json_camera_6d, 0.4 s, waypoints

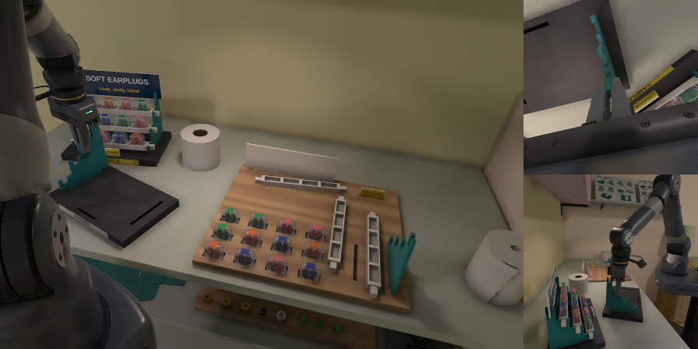R -424 -66 864, -4 81 58, -85 -33 41, 6. Base. Camera 1320, 5 -81 -58
{"arm": {"position": [-0.424, -0.066, 0.864], "rotation": [-0.524, 0.474, -0.708, -0.851, -0.334, 0.406], "gripper": 0.006}, "base": [0.000, 0.000, 0.000]}

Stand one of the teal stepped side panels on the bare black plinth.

{"arm": {"position": [-0.424, -0.056, 0.871], "rotation": [-0.524, 0.474, -0.708, -0.851, -0.334, 0.406], "gripper": 0.005}, "base": [0.000, 0.000, 0.000]}
